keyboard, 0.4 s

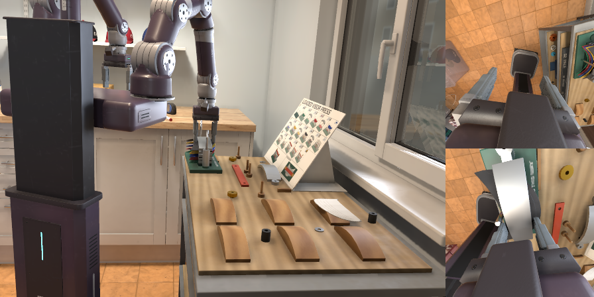R -49 333 1513, 0 100 0, 99 0 16, 58. L -406 165 1621, 0 100 0, 95 0 -30, 94. Base. Camera 455, 1 24 97, 100 -6 0

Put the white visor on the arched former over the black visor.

R> d28 r59 s27 e1 z28
